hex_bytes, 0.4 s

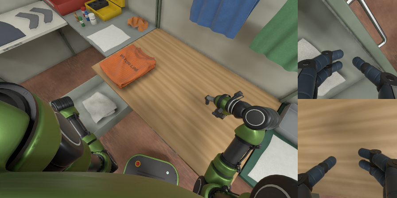R 306 576 284, 2 93 36, 66 26 -71, 39, tips 0 -28 145, 12 27 146, -12 28 147. L -500 785 316, -7 99 10, -100 -7 4, 16, tips 0 18 145, 12 -15 146, -12 -15 146. Base. Head 15 60. Camera 1557, 0 87 50, 100 0 0

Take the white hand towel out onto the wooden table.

800800800800800800B0C8008008008008008008008008007697A97818E759E584DF98008008008007F2800800800800800800800800800
